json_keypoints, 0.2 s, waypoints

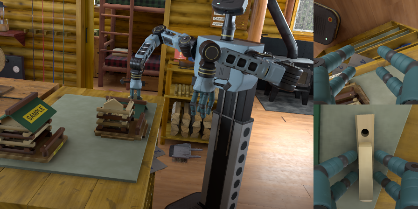R 299 -399 25, 0 0 -100, -55 -83 0, 22, tips 19 -20 130, 19 19 130, -19 20 130, -19 -20 130. L 505 288 235, 0 0 -100, 93 37 0, 32, tips 19 24 131, 19 -24 131, -19 -24 131, -19 24 131. Base. Camera 1328 992 629, -62 -71 -34, -77 63 8
{"right": {"points": [298.0, -399.2, 145.5, 310.2, -381.5, 25.5, 286.8, -416.9, 25.4], "thumb": [18.5, -19.6, 130.1], "index": [18.6, 19.0, 129.9], "middle": [-18.6, 19.8, 129.9], "ring": [-18.6, -20.5, 130.2]}, "left": {"points": [505.4, 288.7, 355.4, 529.6, 297.9, 235.4, 481.2, 278.5, 235.5], "thumb": [18.7, 24.3, 130.6], "index": [18.6, -24.0, 131.3], "middle": [-18.6, -23.9, 131.2], "ring": [-18.6, 24.4, 131.3]}, "base": [0.0, 0.0, 0.000]}

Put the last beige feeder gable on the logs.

{"right": {"points": [298.6, -400.1, 143.8, 304.1, -391.3, 23.8, 292.2, -408.9, 23.8], "thumb": [18.5, -4.6, 125.1], "index": [18.6, -1.9, 122.0], "middle": [-18.6, -1.6, 121.9], "ring": [-18.6, 2.7, 121.3]}, "left": {"points": [505.3, 288.2, 355.8, 528.5, 297.5, 235.7, 481.3, 278.5, 235.9], "thumb": [18.7, 24.4, 130.6], "index": [18.6, -23.6, 130.5], "middle": [-18.6, -24.2, 131.3], "ring": [-18.6, 23.6, 130.6]}, "base": [-0.1, 0.0, 0.000]}
